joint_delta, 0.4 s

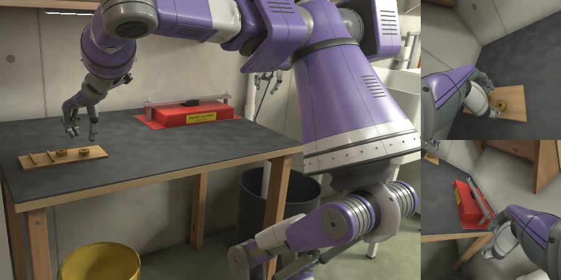R joints 101 75 -84 98 122 -36 -51, 533 -279 110, 15 20 -97, 62 74 25, 43, tips 15 18 124, 24 76 126, 7 75 125, -10 40 66. L joints 77 104 -77 118 40 -40 77, 389 499 65, 0 0 -100, -86 -51 0, 44, tips 15 -17 124, 24 -76 126, 6 -76 125, -10 -40 66. Torso joints 357. Base. Camera -628 777 433, 77 -53 -34, -55 -83 7

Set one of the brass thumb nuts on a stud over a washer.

R500500500500500500500501t500500500i500500500r500500500 L486464460469422524564499t500500500i500500500m500500500r500500500 B500500500
